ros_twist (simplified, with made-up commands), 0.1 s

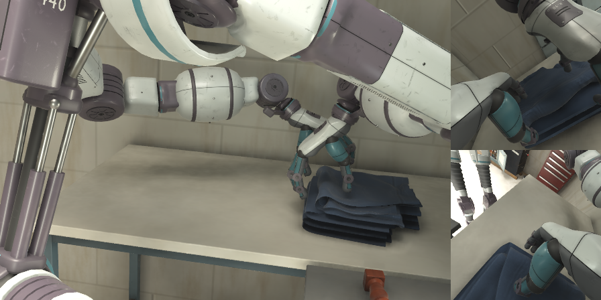R 637 -109 86, 10 -24 -97, -42 87 -26, 82, tips 21 7 153, 30 108 154, 6 109 155. L 786 -39 90, 11 -23 -97, -41 88 -25, 81, tips 21 -7 153, 30 -109 155, 6 -109 154. Base. Camera -474 -622 500, 78 57 -27, 60 -80 6

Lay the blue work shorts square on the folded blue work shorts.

right_twist: {linear: {x: -0.009, y: 0.013, z: 0.003}, angular: {x: 0.00, y: 0.00, z: 0.00}}
right_gripper: {position: 0.081}
right_thumb: {thumb_x: 0.000, thumb_y: 0.000, thumb_z: 0.000}
right_index: {index_x: 0.000, index_y: 0.000, index_z: 0.000}
right_middle: {middle_x: 0.000, middle_y: 0.000, middle_z: 0.000}
left_twist: {linear: {x: -0.011, y: 0.015, z: 0.003}, angular: {x: 0.08, y: 0.03, z: 0.00}}
left_gripper: {position: 0.081}
left_thumb: {thumb_x: 0.000, thumb_y: 0.000, thumb_z: 0.000}
left_index: {index_x: 0.000, index_y: 0.000, index_z: 0.000}
left_middle: {middle_x: 0.000, middle_y: 0.000, middle_z: 0.000}
cmd_vel: {linear: {x: 0.000, y: 0.000}, angular: {z: 0.00}}
